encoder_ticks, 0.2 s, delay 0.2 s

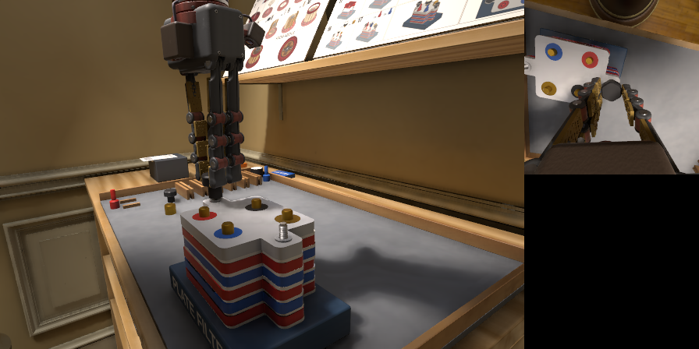R joints -10 14 44 106 0 16 166, 447 79 173, 0 0 -100, -41 91 0, 32. Torso joints 426. Camera 350 -313 252, 38 90 -23, 92 -39 -4
1929,2207,2548,3253,2051,2231,3937,32,426

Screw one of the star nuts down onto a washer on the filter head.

1928,2207,2548,3254,2050,2231,3937,47,426
